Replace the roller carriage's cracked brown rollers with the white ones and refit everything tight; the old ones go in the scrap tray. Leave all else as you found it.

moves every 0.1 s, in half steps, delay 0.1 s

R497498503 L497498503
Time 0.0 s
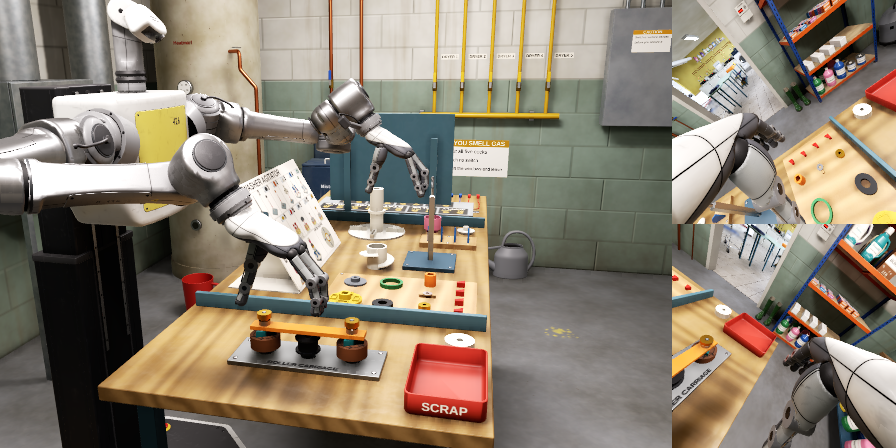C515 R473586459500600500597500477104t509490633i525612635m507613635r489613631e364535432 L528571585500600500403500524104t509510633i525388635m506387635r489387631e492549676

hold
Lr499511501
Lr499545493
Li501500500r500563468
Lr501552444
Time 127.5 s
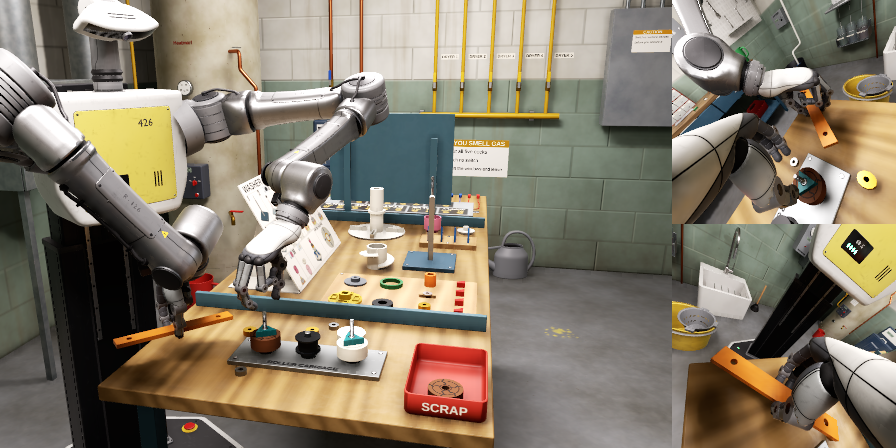C515 R418618504500600500447500585023t515531634i526569635m507570635r489547560e380510456 L459606509500600500569500572043t514479634i525420635m506420635r489456572e511519599

Rt498520494 L499500501
Rt498520494
Rt498520494
Rt498520494
Rt498520494
Rt499520494 L497506500
Rt499520494 L499516501501498499500
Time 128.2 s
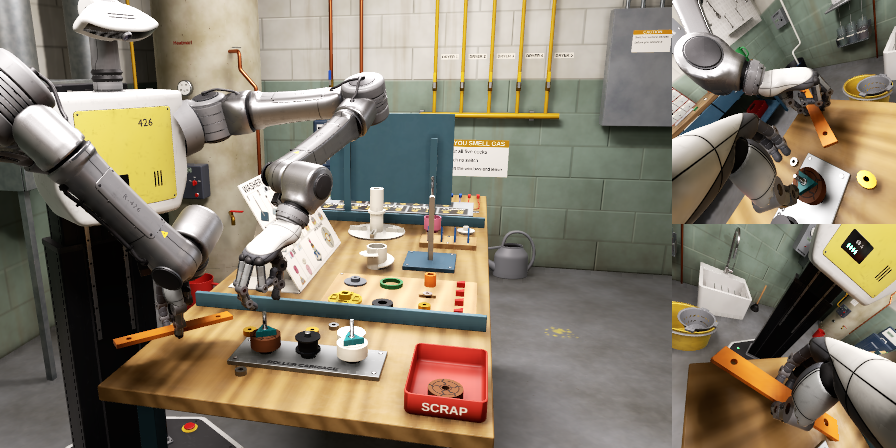C515 R418618504500600500447500585023t515531634i526569635m507570635r489547560e380510456 L459606509500600500569501572043t514479634i525420635m506420635r489456572e511520599

Rt499520494 L499534501
Rt499520494 L500546500t500499501i500501501m500502500
Rt499520494 L500550500t501496501i500504500m500505500
Rt499520494 L499546501t501493500i500508500m500508500
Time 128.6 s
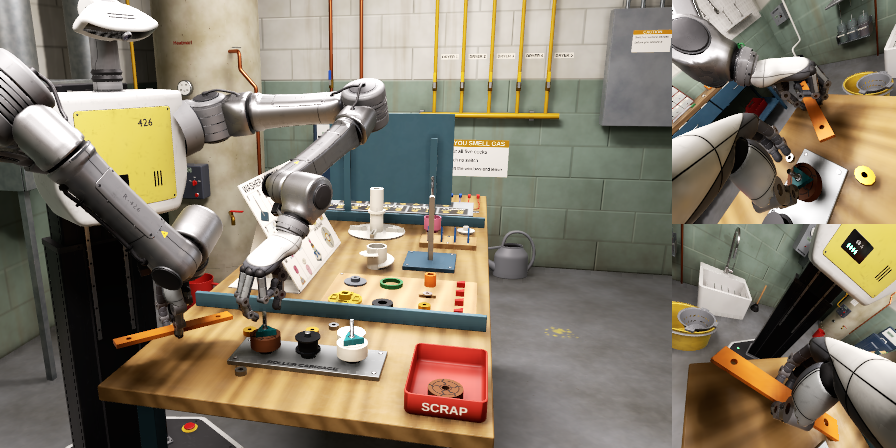C515 R418618504500600500447500585023t515531634i526569635m507570635r489547560e380510456 L460612509500600501569500573042t514479634i525420635m506420635r489456572e511524598

Rt499520494 L497534503t502490500i500510500m500510500
Rt499520494 L497520503t502490500i500511500m500505500
Rt499520494 L496510501t501497500i500505500m500505500
Rt499520494 Lt500501500m500501500
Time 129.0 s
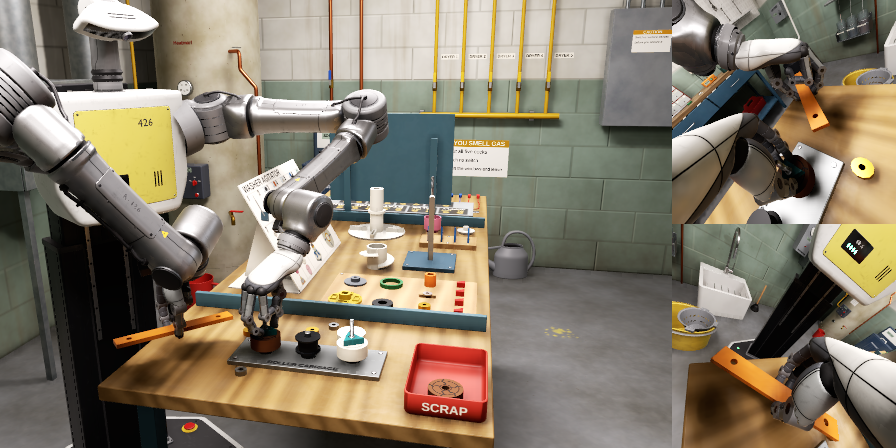C515 R418618504500600500447500585023t515531634i526569635m507570635r489547560e380510456 L460620509500600501569500573022t515469634i526430636m506430636r489456572e511530597

Rt499520494 Lt500497499i499502499m500503499r500500499
Rt499520494 Lt501491497i499503498m500504498r500500497
Rt499520494 Lt501492498i500503499m500503499
Rt499520494 L499498501t500492498i500504499m500504499r500500497
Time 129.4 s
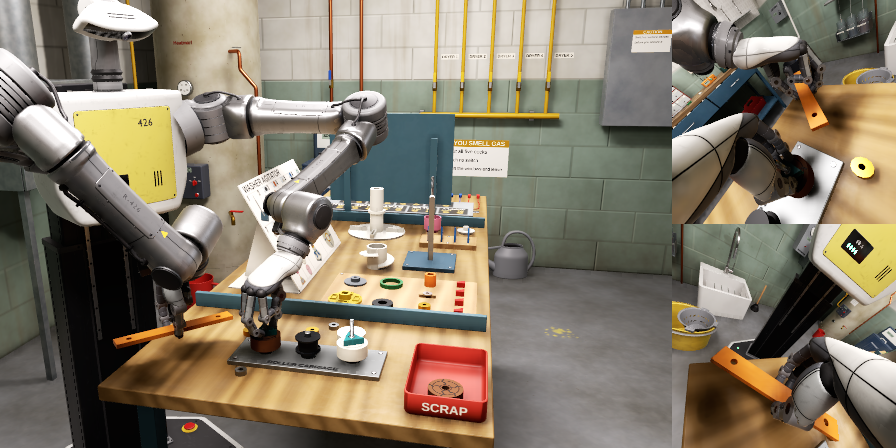C515 R418618503500600500447500585023t515531634i526569635m507570635r489547560e380510456 L460621509500600500569500573020t516468634i525432635m506432635r489456570e511531597

Rt499520494 Lt500493499r500500497
Rt499520494i498488496 Lt500493499r500500497
Rt499520494 Lt500493498r500500497
Rt499520494 L499490501
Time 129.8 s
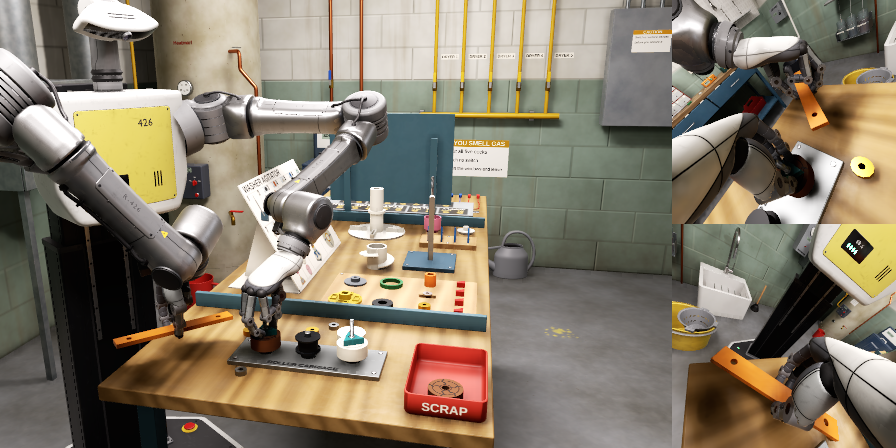C515 R418618504500600500447500585023t515531634i526569635m507570635r489547560e380510456 L460621509500600500569500573019t516468634i526432635m506432635r489456566e511530597

Rt499520494m500492497 L499478501t500493498r500499497
Rt499520494 L496464501e499474499
Rt499520494 L496456501e500464503
Rt499520494 L499452501t500494499r500499498e500464506
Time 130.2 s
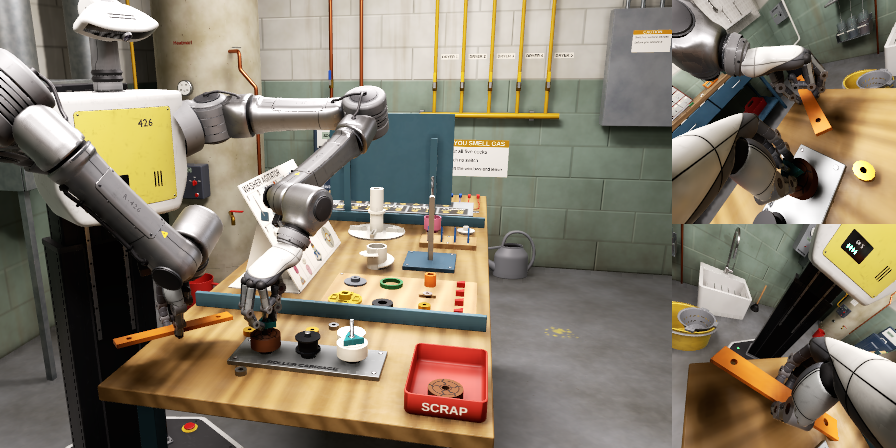C515 R418618504500600500447500585023t515530634i526569635m507570635r489547560e380510456 L459616509500600500569500573019t516467634i526432635m506432635r489455563e511527597

Rt499520494 L499450501e499466504
Rt499520494 L496448504500498500500e497464506
Rt499520494 L497448506e500468514
Rt499520494 L500460514500494500500e500478517
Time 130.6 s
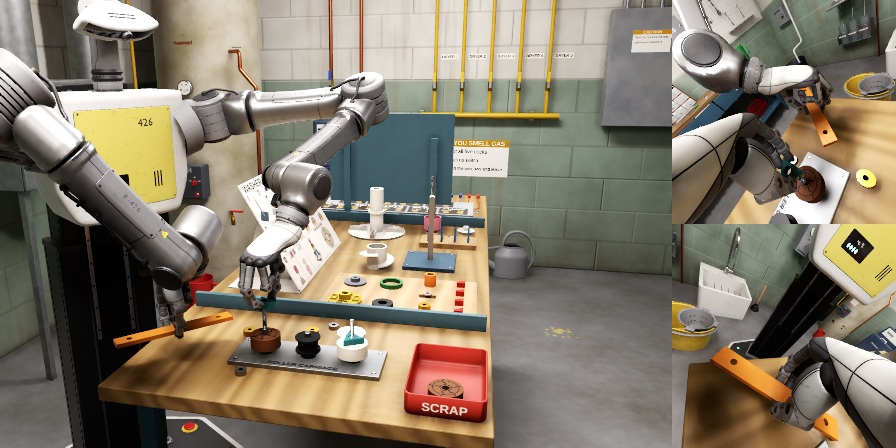C515 R418618503500600500447500585023t515530634i526569635m507570635r489547560e380510456 L460605509500600500568500573019t516468634i526432635m506433635r489454561e511520599

Rt499520494 L501478524500490500500
Rt499520494 L504504535500486500500
Rt499520494 L503530544500482500500
Rt499520494 L505552554500478500500
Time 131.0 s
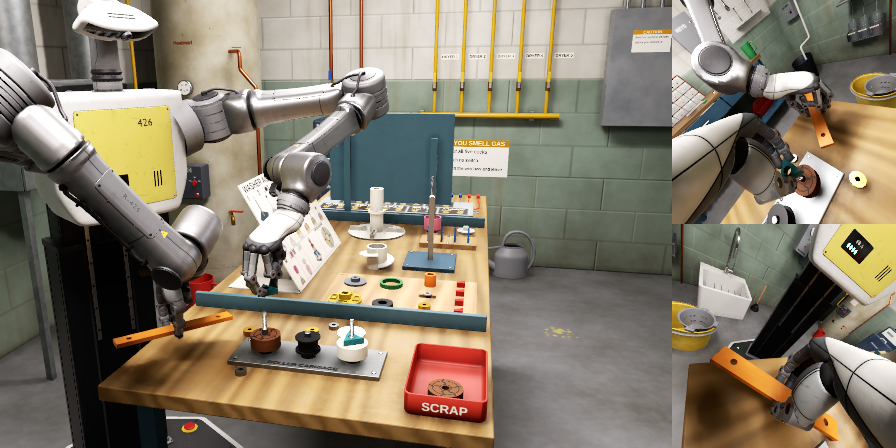C515 R418618503500600500447500585023t515530634i526569635m507570635r489547560e380510456 L461603515500600500562500579019t516468634i526432635m506433635r489454561e511517606

Rt499520494 L506566561500474500500t500492498i499505499r500499499
Rt499520494 L504574565500474500500t501491498m500504499
Rt499520494 L504574562500474500500t501490497i499506498m500505498
Rt499520494 L503564552500478500500t501490497
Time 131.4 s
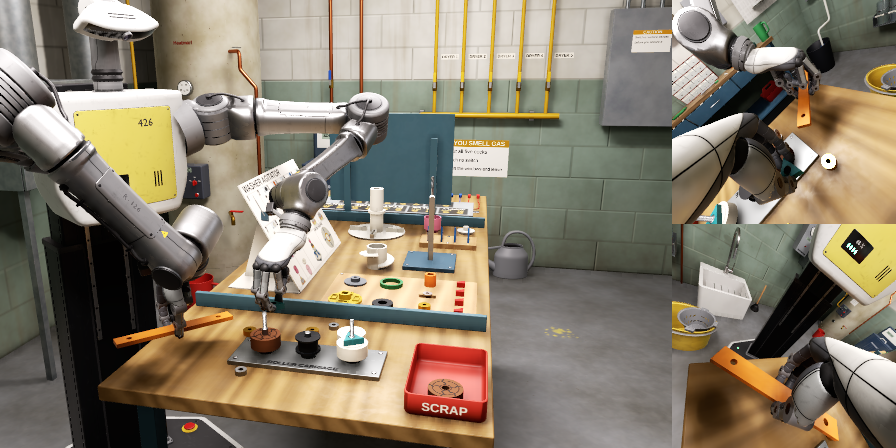C515 R418618504500600500447500585023t515530634i526569635m507570635r489547560e380510456 L462617527500600500546500589019t516467634i526432635m506433635r489453560e513533619

Rt499520494 L503556541500482500500t501491498i499506499
Rt499520494 L501548524t501492498i499505499
Rt499520494 L498542510499496499500t500493498m500504499
Rt499520494 L499530501t500497499i499500499m500499499r500501502
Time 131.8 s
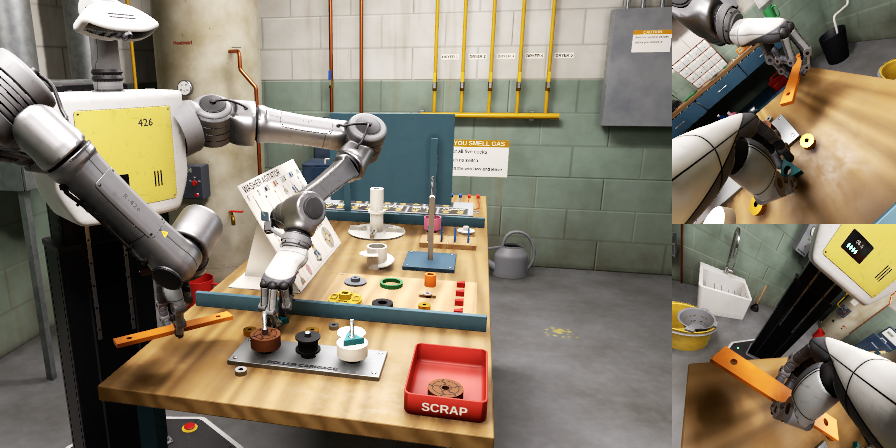C515 R418618504500600500447500585023t515530634i526569635m507570635r489547560e380510456 L463628534500600500537500593018t516468634i526433636m506433635r489453560e512546630

Rt499520494 L497518500t499505500i500493500m500492500r500503507
Rt499520494 L497508500t498510500i500488500m500487500r500502507
Rt499520494 Lt498511500i500488500m501488501r500501506
Rt499520494 Lt499507500i499493500r500501505
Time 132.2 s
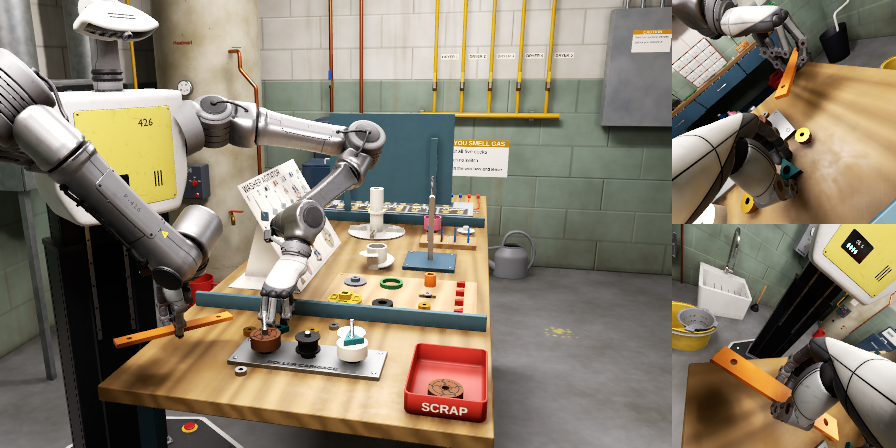C515 R418618504500600500447500585023t515530634i526569635m507570635r489547560e380510456 L463632534500600500536500593034t514474634i526424635m506423635r489456567e511551631

Rt499520494 Lm500498500
Rt499520494 L497496500
Rt499520494 L497488500
Rt499520494 L497476500
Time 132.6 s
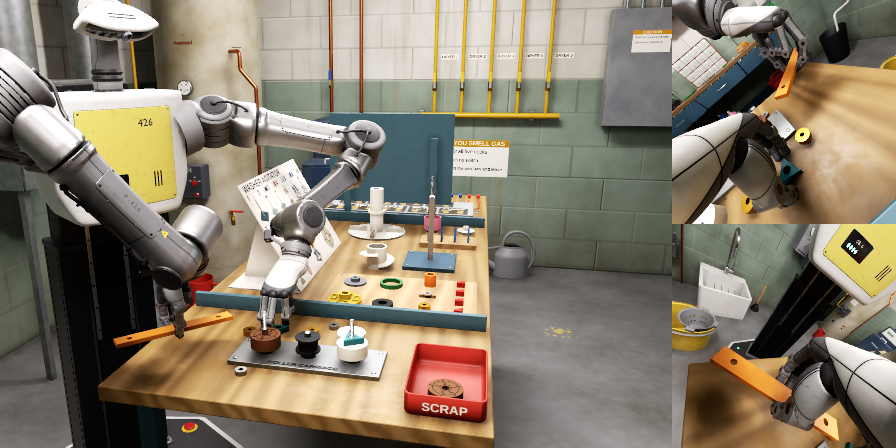C515 R418618504500600500447500585023t515530634i526569635m507570635r489547560e380510456 L463632534500600500536500593044t514479634i525419635m507419635r489457571e511551631

Rt499520494 L497458500
Rt499520494 L497444497500498500500
Rt499520494 L496434490500494500500
Rt499520494 L493430479501490501500t500502500i500498500m500498500
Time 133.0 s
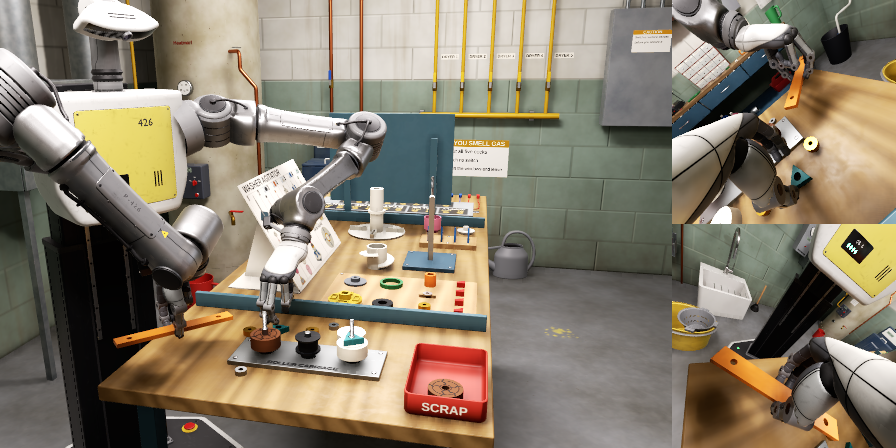C515 R418618504500600500447500585023t515530634i526569635m507570635r489547560e380510456 L463623534500600499535500594044t514479634i525419635m507419635r489457571e512545631

Rt499520494 L492430463500482500500t499505500i500495500m500495500e506466463
Rt499520494 L490434446500474500500t499508500i500492500m500492500e505480445
Rt499520494 L486446433500468500500t498510500i500490500m500490500e503506431
Rt499520494 L486458428501464499500e500518419
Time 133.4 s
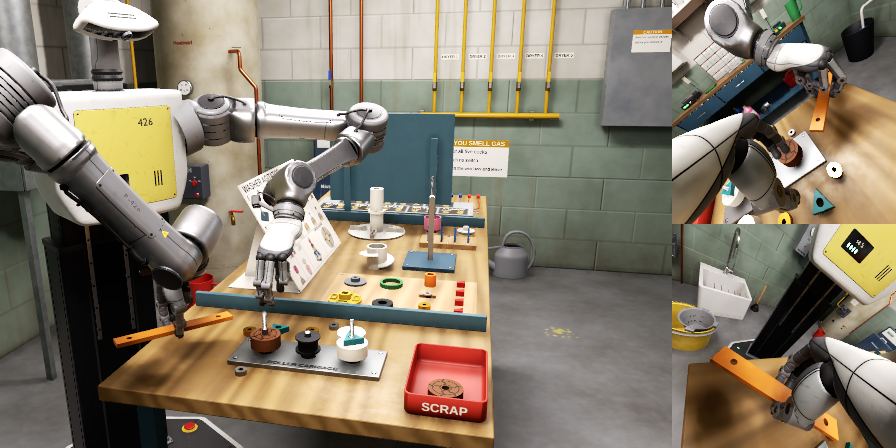C515 R418618504499600500447500585023t515530634i526569635m507570635r489547560e380510456 L462609525500600500521500598056t513485634i525413635m507413635r489457571e513539625

Rt499520494 L487470432500466500500e497516422
Rt499520494 L488478442499470499500e494516431
Rt499520494 L492494460499478499500
Rt500520494 L495512477499486499500
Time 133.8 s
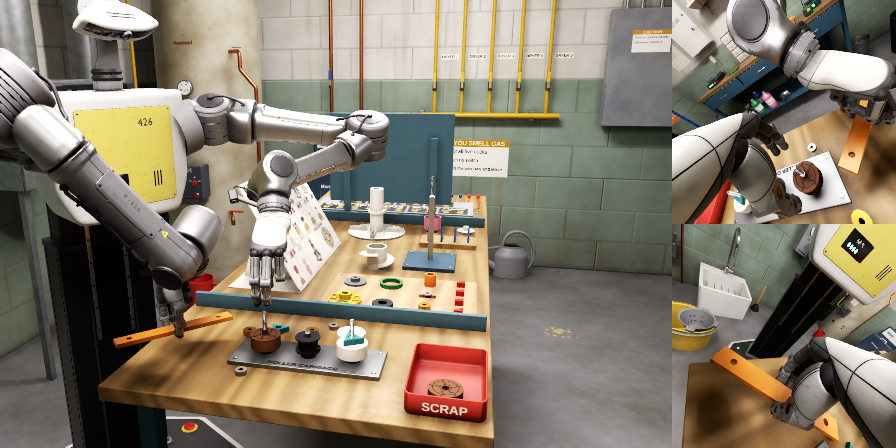C515 R418618503500600500447500585023t515530634i526569635m507570635r489547560e380510456 L460603511500600500498500600067t512491634i525407635m507407635r489457571e512542609

Rt500520494 L496520490
Rt500520494i498489497 L497520497
Rt500520494 L499514501
Rt500520494
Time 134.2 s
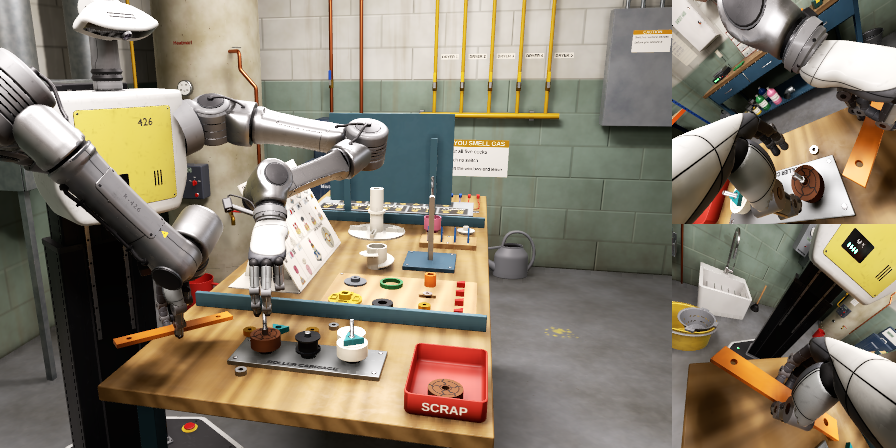C515 R418618504500600500447500585023t515531634i526569635m507570635r489547560e380510456 L459608509500600500494500600067t512491634i525407635m507407635r489457571e511547605

Rt500520494
Rt500520494
Rt500520494
Rt500520494
Rt500520494
Rt500520494
Rt500520494
Rt500520494 L497508500
Rt500520494 L499520499
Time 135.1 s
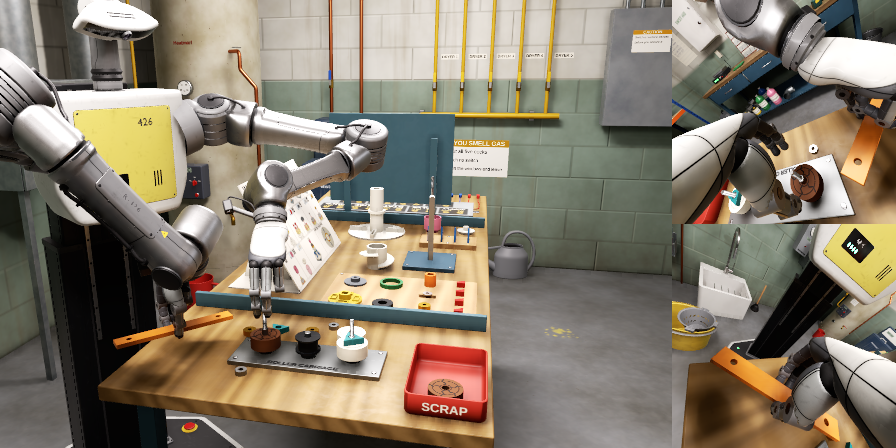C515 R418618504500600500447500585023t515531634i526569635m507570635r489547560e380510456 L459608509500600500494500600067t512491634i525407635m507407635r489457571e511547606

Rt500520494 L499540499
Rt500520494 L497554500t500497500i500502500m500502500
Rt500520494 L499560501t501494500i500505500m500505500
Rt500520494 L499556501t502491500i500509500m500508500
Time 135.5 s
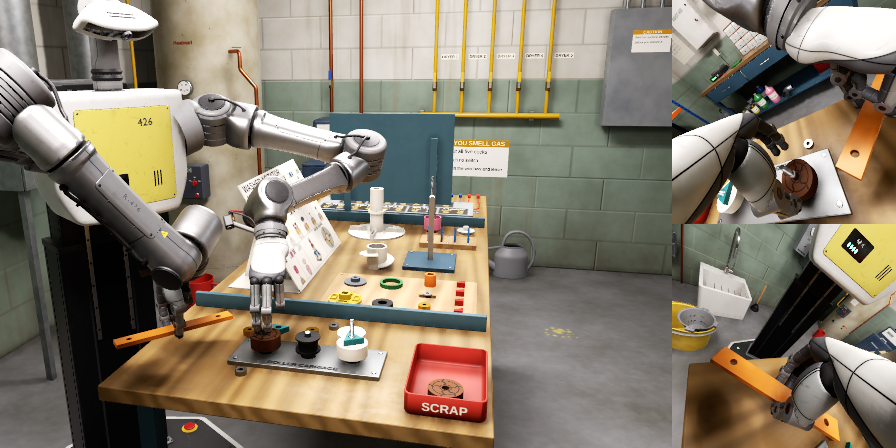C515 R418618503500600500447500585023t515531634i526569635m507570635r489547560e380510456 L459617509500600500494500600065t512489634i525408635m507408635r489457571e510553606

Rt500520494 L497542503t502489500i500510500m500510500
Rt500520494 L499526501t500499500i500501500m500501500e496512496
Rt500520494 L497512500t500493499i500503499m500502499r500499499e499504496
Rt500520494 Lt501485497i499507499m500505498r500500497
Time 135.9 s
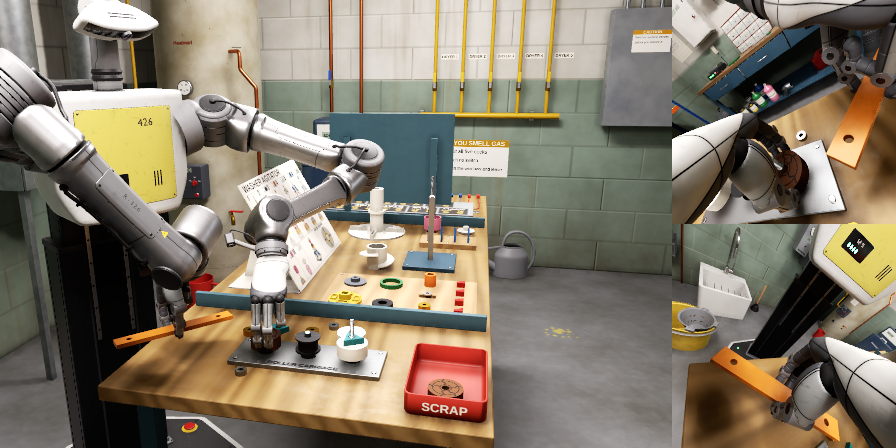C515 R418618504500600500447500585023t515531634i526569635m507570635r489547560e380510456 L459625509500600500494500600052t513483634i526415635m507415635r489457571e509560606

Rt500520494 Lt501479496i499510499m500509498r500500497
Rt500520494m499491497 L499498501t501481497r500500497
Rt500520494 Lt501479496i499512498m500511498r500500497
Rt500520494 Lt501479496r500500497
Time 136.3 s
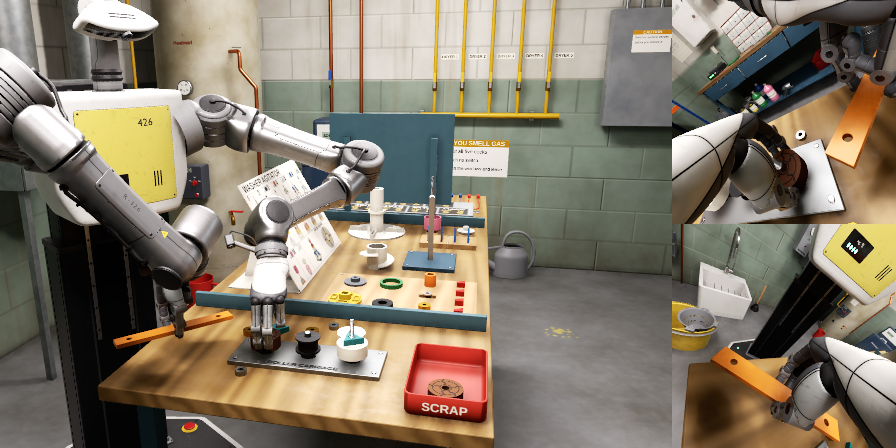C515 R418618504500600500447500585023t515531634i526569635m507570635r489547560e380510456 L459626509500600500494500600049t513481634i525415635m507416635r489457567e508560606

Rt500520494 Lt501479496r500500497
Rt500520494 Lt501479496i499512499r500499497
Rt500520494 L499496501t501479496r500499497
Rt500520494 L499488501t501479496
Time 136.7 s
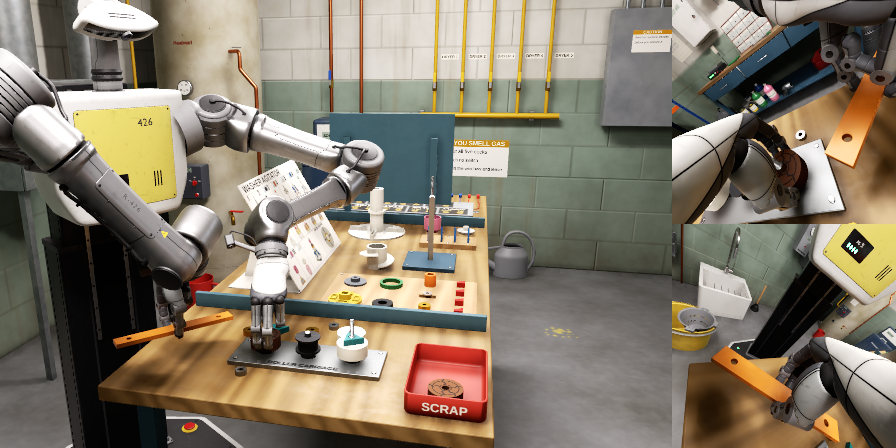C515 R418618504500600500447500585023t515530634i526569635m507570636r489547560e380510456 L459626509500600500494500600048t513481634i526416635m507417635r489456563e508560606

Rt500520494 L499476501t501479496r500499498
Rt500520494 L497456500t501479496
Rt500520494 L497442500t501479496r500499499
Rt500520494 L499434501t501479496r499498499
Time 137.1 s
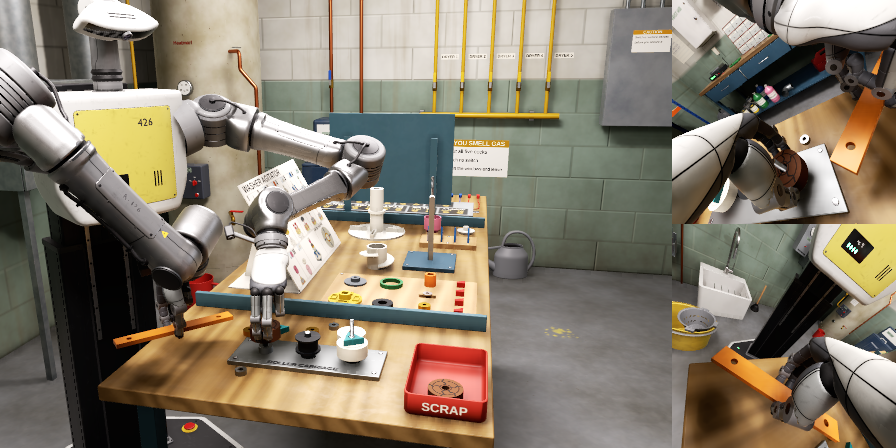C515 R418618504500600500447500585023t515530634i526569635m507570636r489547560e380510456 L459619509500600500494500600048t513481634i526416636m507417635r489455561e509557606

Rt500520494 L499432501t501479496
Rt500520494 L501430499t501479496e509442492
Rt499520494 L509436497500498500500t501479496
Rt499520494 L524450493500494500500t501479496
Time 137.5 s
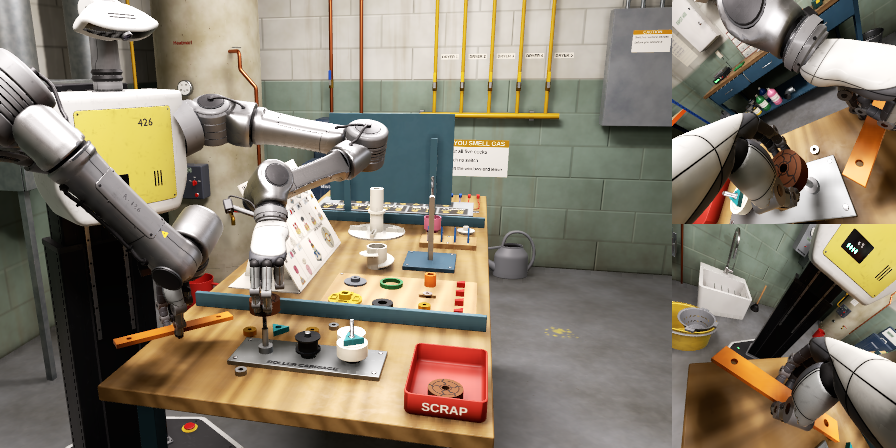C515 R418618504500600500447500585023t515530634i526569635m507570636r489547560e380510456 L460606509500600499494501600048t513481634i526416636m507417635r488453560e511547606

Rt499520494 L543468490501488499500t501479496
Rt499520494 L565488481503484500500t501479496
Rt499520494 L585502476500480500500t501479496
Rt499520494 L597510474499476499500t501479496
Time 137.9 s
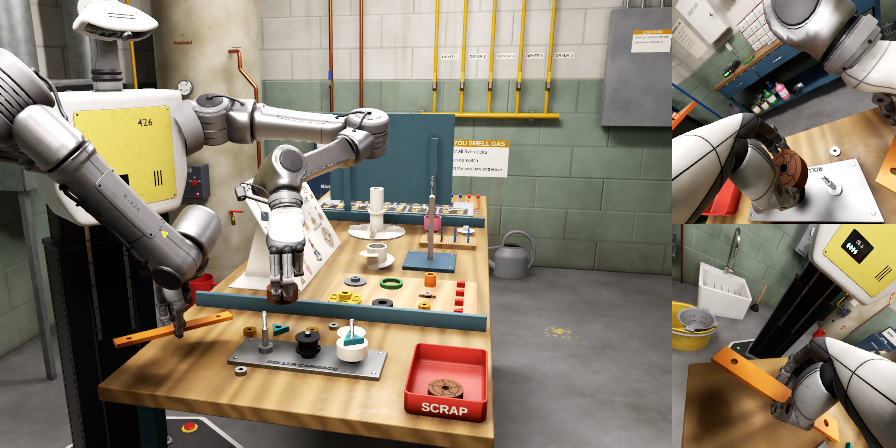C515 R418618504500600500447500585023t515530634i526569635m507570636r489547560e380510456 L471600506500600501484499599048t513481634i526416636m507417635r488453560e512540607

Rt499520494 L600510474499474499500t501479496e500498500
Rt499520494 L601510472499474499500t501479496
Rt499520494 L601510472499476499500t501479496
Rt499520494 L601510472499476499500t501479496
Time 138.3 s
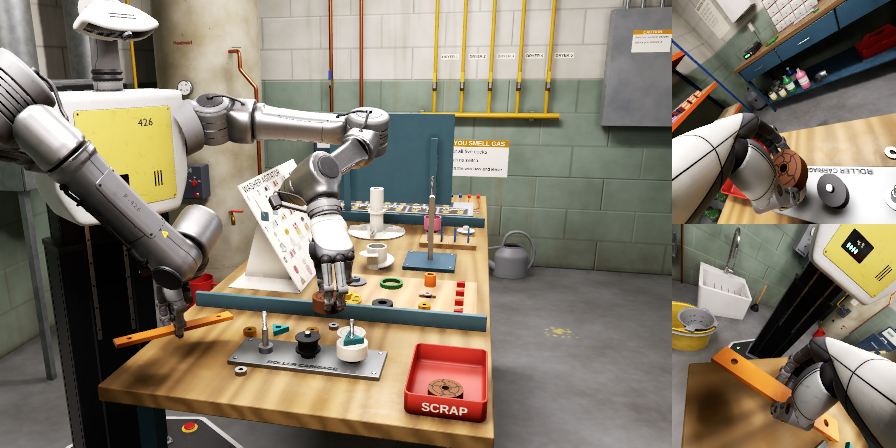C515 R418618504500600500447500585023t515530634i526569635m507570636r489547560e380510456 L493603500500600500467500594048t513481634i526416636m507417635r488453560e512540608

Rt499520494 L601508472499474499500t501479496
Rt499520494 L601510472499474499500t501479496e496506473
Rt499520494 L601510472500474497500t501479496
Rt499520494 L601508472500476497500t501479496
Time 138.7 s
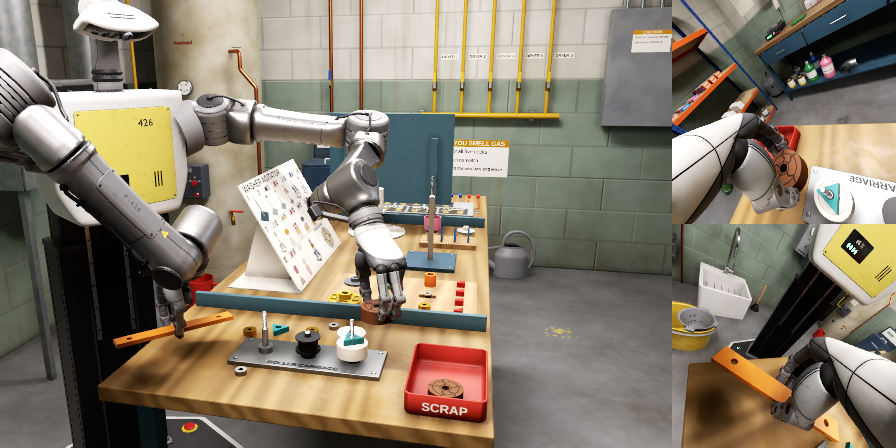C515 R418618504500600500447500585023t515530634i526569635m507570636r489547560e380510456 L515606494499600500450499587048t513481634i526416636m507417635r488453560e512541605

Rt499520494 L601510472499476499500t501479496
Rt499520494 L594510474499476499500t501479496
Rt499520494 L583512476500478497500t501479496
Rt499520494 L561524483499484496500t501479496e487518454
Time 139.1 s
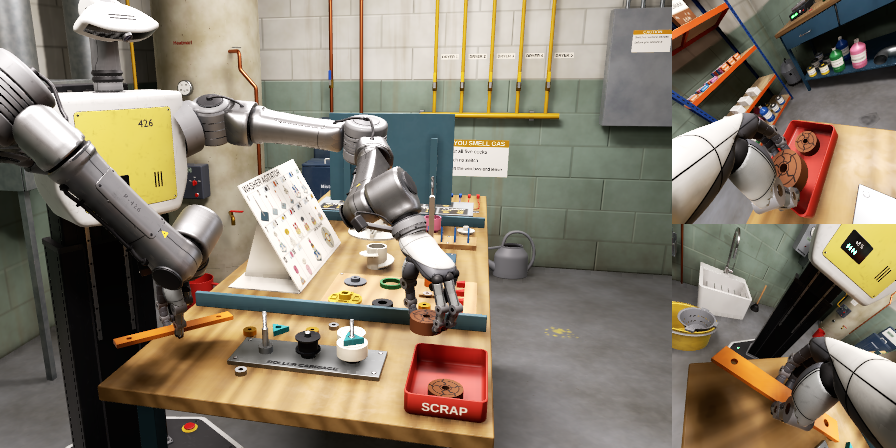C515 R418618504500600500447500585023t515530634i526569635m507570636r489547560e380510456 L535608488499600500436499577048t513481634i526416636m507417635r488453560e510543597

Rt499520494 L538536488499490496500t501479496
Rt499520494 L517534495t501479496
Rt499520494 L504528499t501479496
Rt499520494 L499514501t501479496
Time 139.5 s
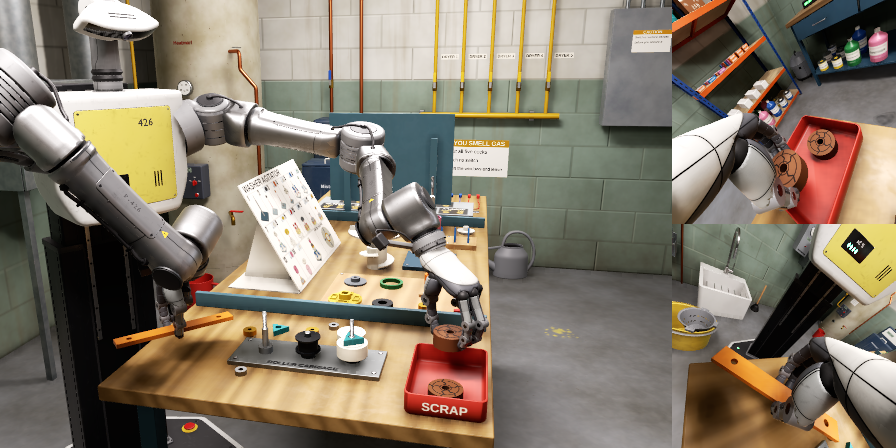C515 R418618504500600500447500585023t515530634i526569635m507570636r489547560e380509456 L543615486500600500431500573048t513481634i526416636m507417635r488453560e508546591

Rt499520494 Lt501479496
Rt499520494 Lt501479496
Rt499520494 Lt501479496
Rt499519494 Lt501479496
Rt499519494 L497498500t501479496
Rt499520494 Lt501479496
Rt499520494 L497506500t501479496
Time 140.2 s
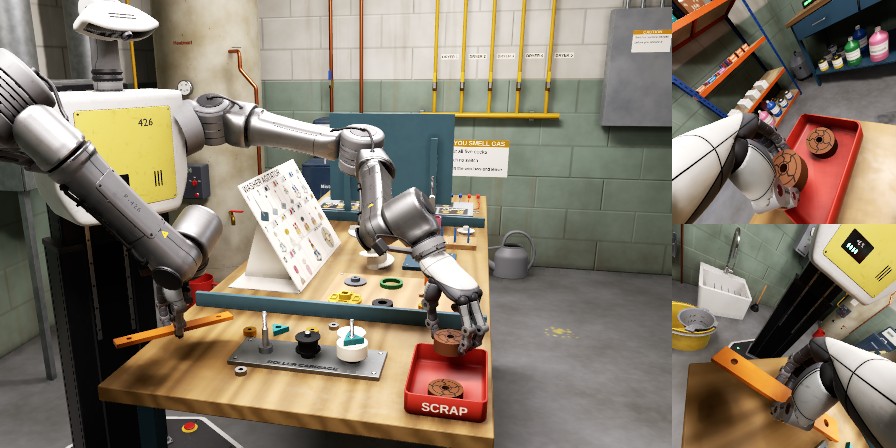C515 R418618504500600500447500585023t515530634i526569635m507570636r489547560e380509456 L543617485501600500431500573048t513481634i526416636m507417635r488453560e508548591

Rt499520494 L497516503t501479496
Rt499519494 L497532503500498500500t501479496
Rt499519494 L497544500t501479496
Rt499520494 L497548500500500500500t501479496
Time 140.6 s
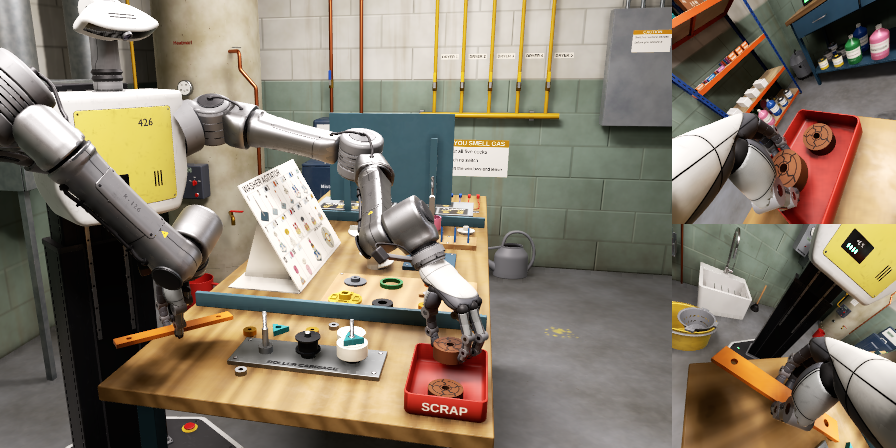C515 R418618504500600500447500585023t515530634i526569635m507570636r489547560e380509456 L543622486500600500431500572048t513481634i526416636m507417635r488453560e507550590

Rt499520494 L497540500t501484498i499509499m500507499
Rt499519494 L497526503t500495500i500503500m500503500
Rt499519494 L496514501t500501500i500499500m500499500
Rt499519494 L497504500
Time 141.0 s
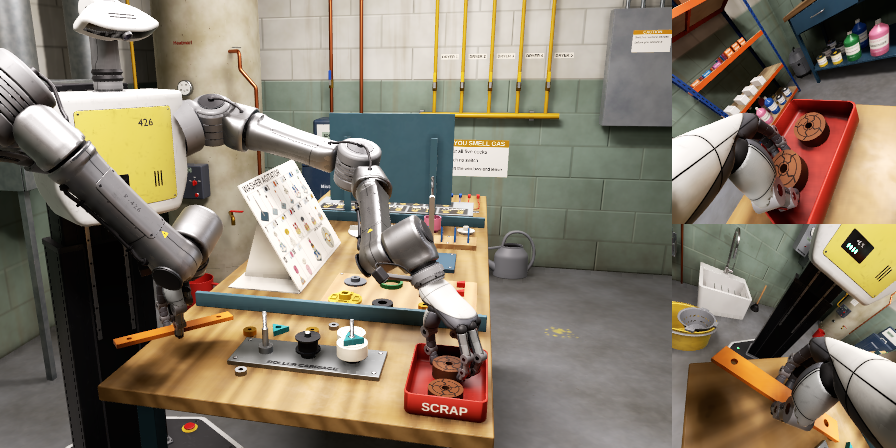C515 R418618503500600500447500585023t515530634i526569635m507570636r489547560e380509456 L543630485500600500431500572050t513482634i526416636m507416635r488453560e505556589

Rt499519494 Li500499500
Rt499519494 Lt500500499i500499500m500499500
Rt499519494 Lt500502500i500497500m500497500
Rt499519494m500491496 L497498503t499507500i500494500m500493500r500502503
Rt498519494 Lt499508500i500493500m500493500r500501505
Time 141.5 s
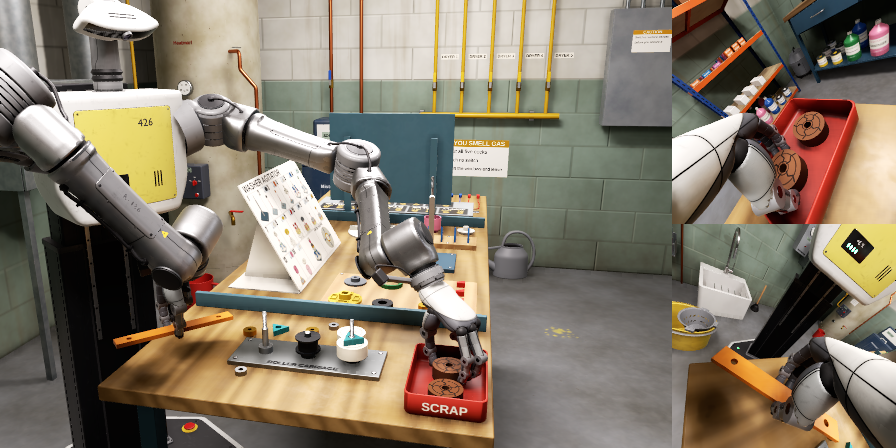C515 R418618503500600500447500585023t515530634i526569635m507570636r489547560e380510456 L543630485500600500431500572055t513485634i526413636m507413635r488453560e505557588

Rt498519494 L499494501t499505500r501501506
Rt499520494 L499486501r501501506
Rt499520494 L499474501r500501505
Rt499520494 L496456501i499500500r500502504e506472500
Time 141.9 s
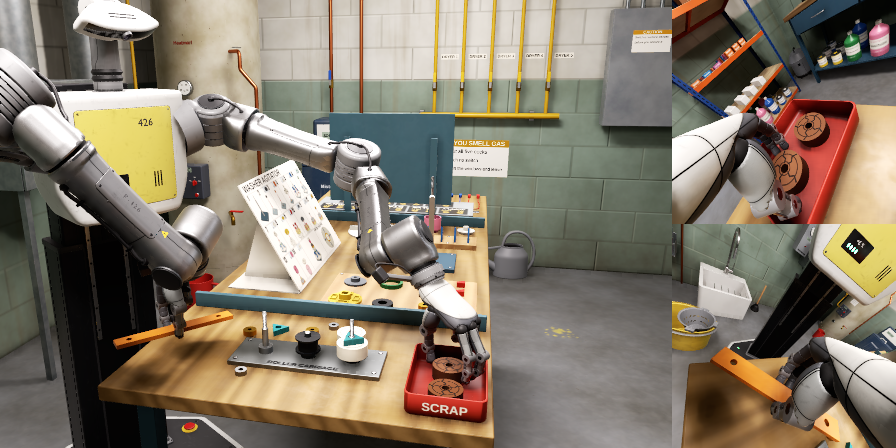C515 R418618504500600500447500585023t515530634i526569635m507569635r489547560e380510456 L543629485500600500431500572068t512491634i526407636m507408635r489455568e505556589

Rt499520494 L494444503r500501503e508464500
Rt499520494 L487448510500498500500
Rt499520494 L477462519500496500500
Rt499520494 L458478535501492501500
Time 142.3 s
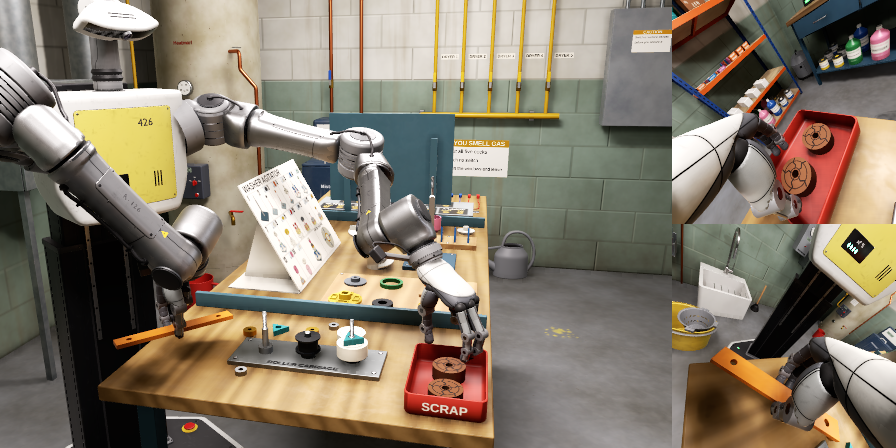C515 R418618504500600500447500585023t515530634i526569635m507569635r489547560e380509456 L542619486501600500430501572068t512491634i525407636m507407635r489456571e508550591

Rt499520494 L444488548501488501500
Rt499520494 L430492559500486500500
Rt499520494 L421492565500484500500e509502550
Rt499520494 L417492569501484501500e508496545
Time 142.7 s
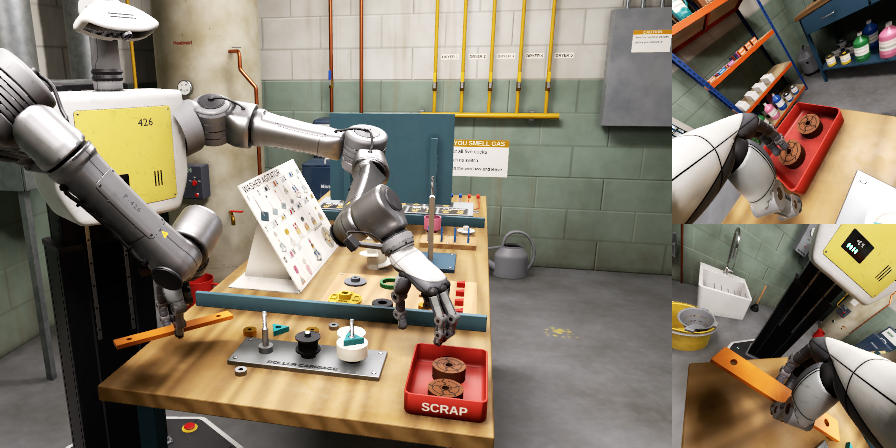C515 R418618504500600500447500585023t515530634i526569635m507569635r489547560e380510456 L530617497501600499424501565068t512491634i525407636m507407635r489456571e510550601

Rt499520494 L417494569501484501500e505500540
Rt499520494 L415494568501484501500e504502535
Rt499520494 L418494565503484503500
Rt499520494 L428494561503486503500
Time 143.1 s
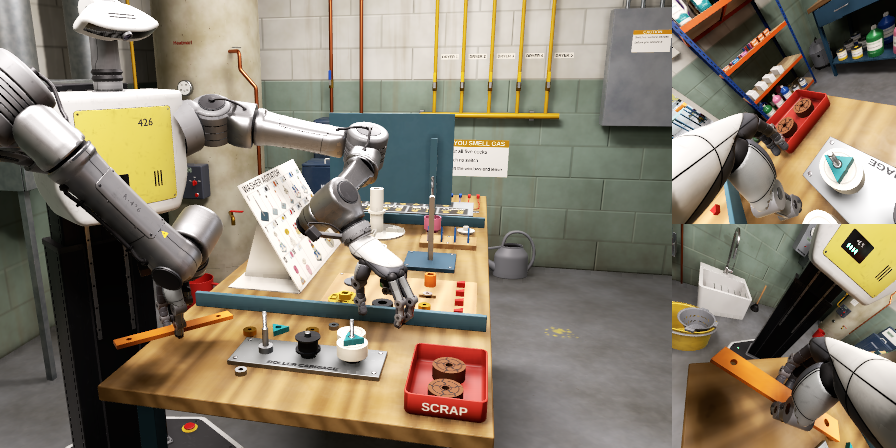C515 R418618504500600500447500585023t515530634i526569635m507569635r489547560e380510456 L513615511501600499417501556068t512491634i525407636m507407635r489456571e512549612

Rt499520494 L440496550501488501500
Rt499520494 L457510536503492500500
Rt499520494 L471522522503496500500
Rt499520494 L484526510501498501500
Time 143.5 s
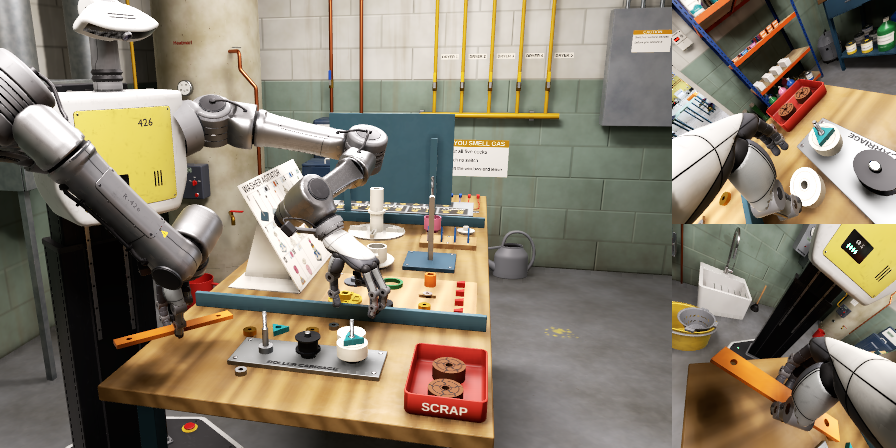C515 R418618504500600500447500585023t515530634i526569635m507569635r489547560e380510456 L502616521501600500413501549068t512491634i525407636m507407635r489456571e511552616

Rt499520494 L493522504
Rt499520494 L497512500
Rt499520494
Rt499520494
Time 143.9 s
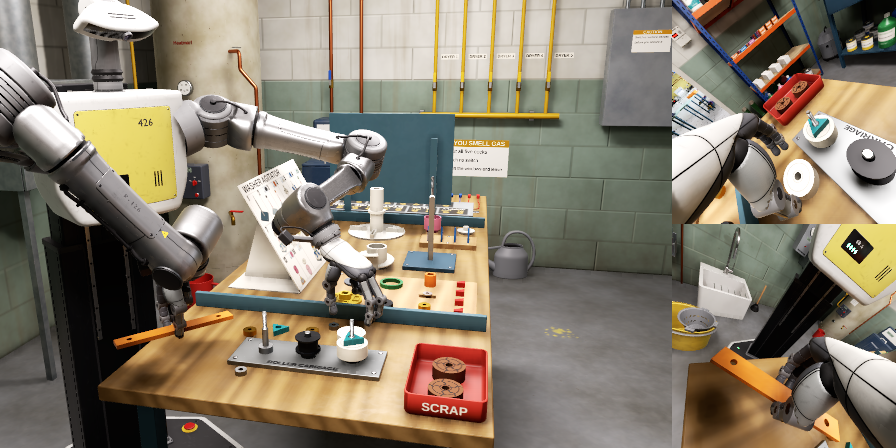C515 R418618504500600500447500585023t515530634i526569635m507569635r489547560e380510456 L501620521500600500413500549068t512491634i525407636m507407635r489456571e511555617

Rt499520494
Rt499520494
Rt499520494
Rt499520494
Rt499520494
Rt499520494 L499500501
Rt499520494 L497510500
Rt499520494 L497522500t500497500i500501500m500502500e497508491
Rt499520494 L497538500t501494500i500505500m500506500
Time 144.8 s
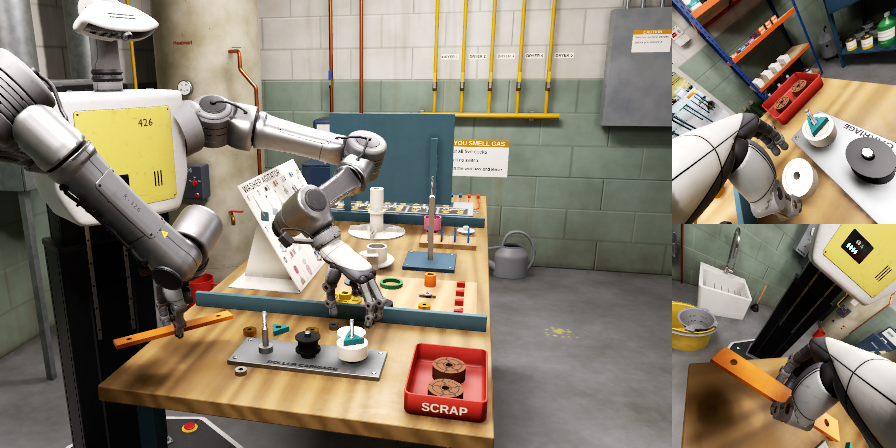C515 R418618504500600500447500585023t515530634i526569635m507569635r489547560e380510456 L501622521500600500413500549067t512491634i525407636m507407635r489456571e511555616

Rt499520494 L499544499t501491500i500508500m500509500
Rt499520494 L499540501t502490500i500510500m500510500
Rt499520494 L497524500t501496500i500506500m500505500
Rt499520494 L496512501t500501500i501500500m499500500
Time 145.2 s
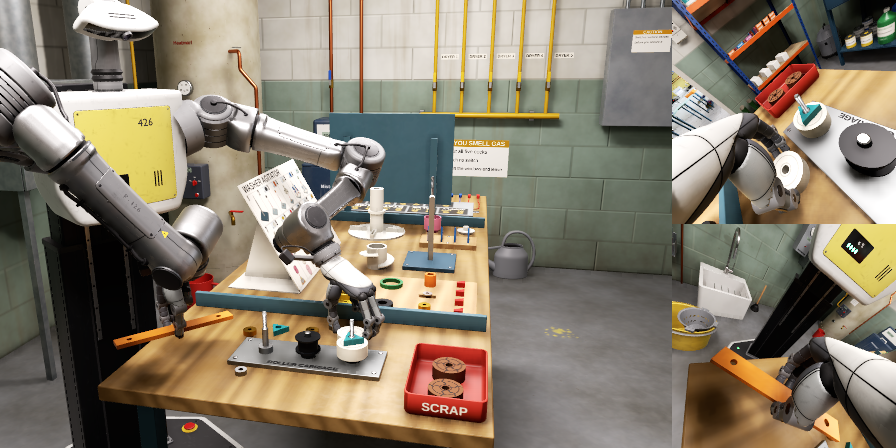C515 R418618504500600500447500585023t515530634i526569635m507569635r489547560e380510456 L501630521500600500413500549051t513483634i525415636m507416635r489456571e509560616

Rt499520494 Lt500492499i500502499m500504499r500500499
Rt499520494 Lt501483498i499506499m500508498r500500497
Rt499520494 L500498500t501478496i499510498m500510497
Rt499520494 Lt501480497r500500497
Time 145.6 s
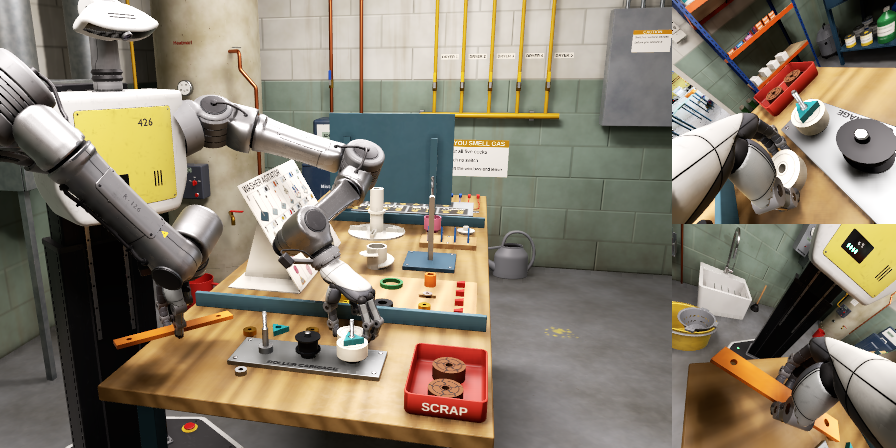C515 R418618504500600500447500585023t515530634i526569635m507569635r489547560e380510456 L501631521500600500413500549049t513481634i526417635m507416635r489456569e509561616

Rt499520494 Lt501479496i499511498m500513497r500500497
Rt499520494 Lt501479496i499511499r500500497
Rt499520494 Lt501479496r500500497
Rt499520494 L497494500t501478496r500499497
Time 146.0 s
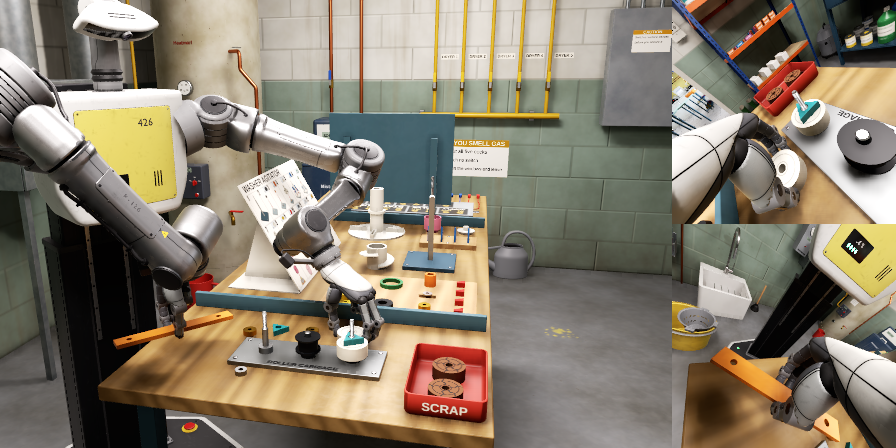C515 R418618504500600500447500585023t515530634i526569635m507569635r489547560e380510456 L501631521500600500413500549048t513481634i526418635m507417635r489456566e509561616

Rt499520494 L497486500t501478495r500499497
Rt499520494 L496474501t501478495r500499497
Rt499520494 L490458498500506500500t501478495
Rt499520494 L479446493500514500500t501478496r500499498e509464492
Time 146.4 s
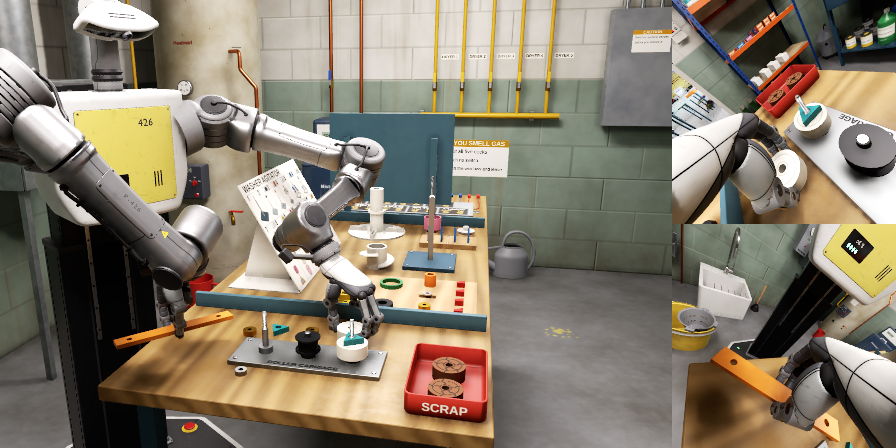C515 R418618504500600500447500585023t515530634i526569635m507569635r489547560e380510456 L501628521500600500413500549047t513481634i526418635m507417635r489455562e509560616

Rt499520494 L464448485500524500500t501478496
Rt499520494 L452454479500532500500t501478496r500499499
Rt499520494 L445462478500536500500t501478496
Rt499520494 L444464476500538500500t501478496
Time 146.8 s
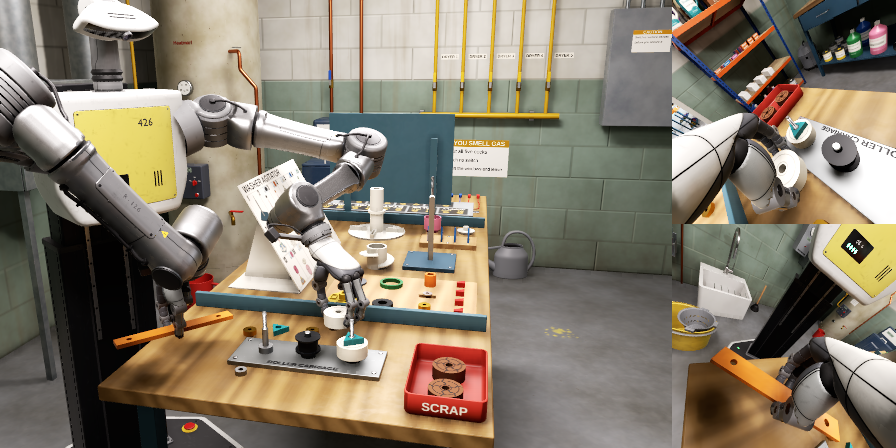C515 R418618504500600500447500585023t515530634i526569635m507569635r489547560e380510456 L493618518500600500424500564048t513481634i526418635m507417635r489454560e511553615

Rt499520494 L444466476500538500500t501478495
Rt499520494 L443466475500538500500t501478495
Rt499520494 L441468476501538501500t501478495e502478476
Rt499520494m499492497 L442466478500538500500t501478496e502474476
